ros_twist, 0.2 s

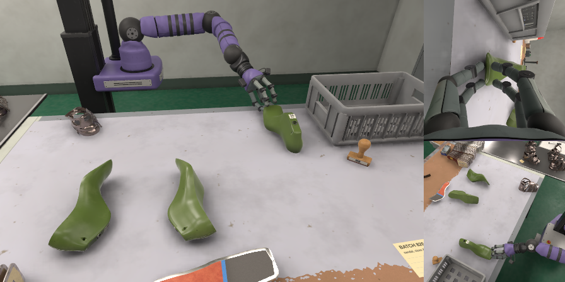R 593 -487 55, 43 -77 -47, 10 -47 87, 11, tips 18 -25 145, 18 2 143, -18 3 144, -18 -27 146. Camera 298 -1403 528, 7 82 -56, 100 -9 0

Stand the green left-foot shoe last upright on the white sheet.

twist: {linear: {x: -0.019, y: 0.087, z: 0.086}, angular: {x: 0.05, y: -0.05, z: -0.06}}
gripper: {position: 0.041}
thumb: {thumb_x: 0.000, thumb_y: -0.058, thumb_z: 0.004}
index: {index_x: 0.000, index_y: 0.109, index_z: 0.010}
middle: {middle_x: 0.000, middle_y: 0.110, middle_z: 0.010}
ring: {ring_x: 0.000, ring_y: -0.056, ring_z: 0.002}
